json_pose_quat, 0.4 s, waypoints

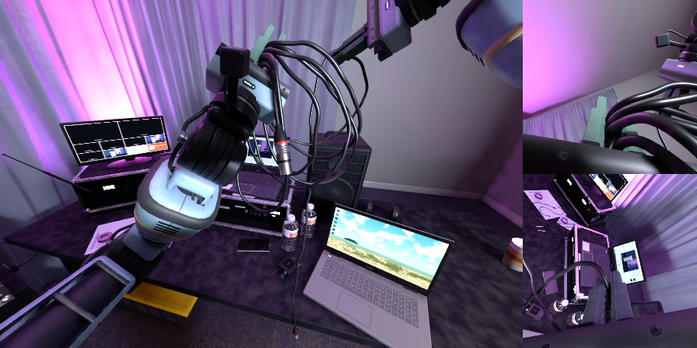R 632 -20 748, 51 71 -49, 68 2 74, 5. L 488 93 759, 67 -24 70, 22 -84 -50, 11. Head 14 26. Camera 138 23 697, 87 22 -44, 25 -97 0
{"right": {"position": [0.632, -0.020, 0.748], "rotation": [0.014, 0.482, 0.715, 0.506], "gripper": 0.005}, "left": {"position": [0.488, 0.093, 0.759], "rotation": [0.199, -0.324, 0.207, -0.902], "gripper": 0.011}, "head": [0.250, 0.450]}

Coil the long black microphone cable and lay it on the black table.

{"right": {"position": [0.591, 0.053, 0.792], "rotation": [0.150, 0.360, 0.770, 0.504], "gripper": 0.000}, "left": {"position": [0.489, 0.095, 0.760], "rotation": [0.303, -0.346, 0.168, -0.872], "gripper": 0.000}}
